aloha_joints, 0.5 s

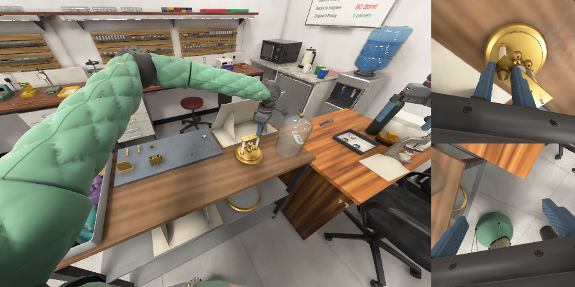R joints 99 85 -82 108 -85 105 -132, 617 -624 322, 1 0 -100, -40 -91 0, 110. L joints 102 8 -107 88 -77 75 134, 760 -188 151, 0 0 -100, -84 53 0, 24. Torso joints 685. Base. Head 4 41. Camera 147 -2 602, 75 5 -66, 7 -100 -1
[1.780, 0.136, -1.872, 1.531, -1.352, 1.309, 2.342, 0.22, 1.721, 1.487, -1.433, 1.890, -1.477, 1.829, -2.310, 1.00, 0.685, 0.000, 0.000, 0.000, 0.068, 0.715]

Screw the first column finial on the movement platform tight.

[1.800, 0.129, -1.899, 1.531, -1.327, 1.286, 2.662, 0.00, 1.721, 1.487, -1.433, 1.891, -1.477, 1.828, -2.309, 1.00, 0.686, 0.000, 0.000, 0.000, 0.068, 0.715]
